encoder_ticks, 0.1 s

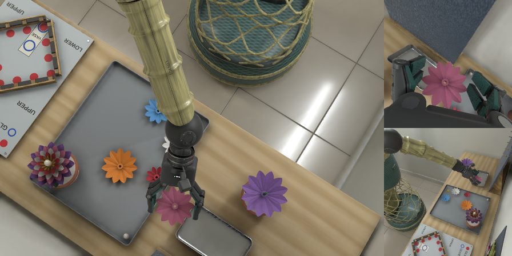R joints 131 5 27 97 -121 -22 -71, 934 -8 149, 72 12 -68, 17 -99 0, 99. Torso joints 564. Camera 985 50 1382, -20 -6 -98, -32 95 0
3541,2107,2350,3146,673,1797,1236,99,564

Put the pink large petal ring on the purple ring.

3573,2075,2364,3163,707,1806,1226,99,565
